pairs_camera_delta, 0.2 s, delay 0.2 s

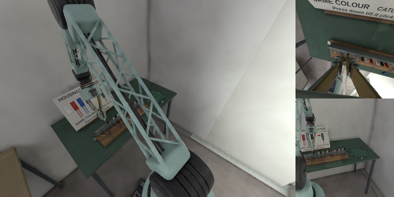R -346 135 896, 32 90 29, 60 -43 68, 10. Camera 820, 0 -76 -64

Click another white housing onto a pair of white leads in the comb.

position x=-18 y=+29 z=-14 rotation rx=+0.5 ry=+7.8 rz=-5.3 grip=-10
